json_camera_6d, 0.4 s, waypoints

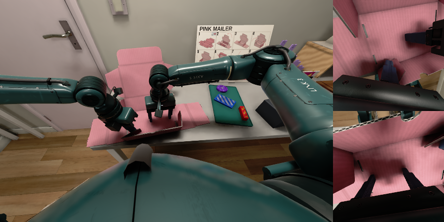R -28 30 505, -3 65 76, -97 16 -17, 76. L -134 75 438, 25 59 77, 94 3 -33, 0. Base. Head -10 49. Camera 419, 0 -65 -76
{"right": {"position": [-0.028, 0.030, 0.505], "rotation": [0.228, 0.747, -0.624, -0.973, 0.155, -0.169], "gripper": 0.076}, "left": {"position": [-0.134, 0.075, 0.438], "rotation": [0.214, -0.808, 0.548, 0.944, 0.027, -0.328], "gripper": 0.000}, "base": [0.000, 0.000, 0.000], "head": [-0.182, 0.862]}

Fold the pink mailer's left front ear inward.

{"right": {"position": [-0.028, 0.036, 0.513], "rotation": [0.229, 0.745, -0.626, -0.972, 0.138, -0.192], "gripper": 0.076}, "left": {"position": [-0.134, 0.049, 0.408], "rotation": [0.018, -0.797, 0.603, 0.967, -0.138, -0.212], "gripper": 0.000}, "base": [0.000, 0.000, 0.000], "head": [-0.173, 0.854]}
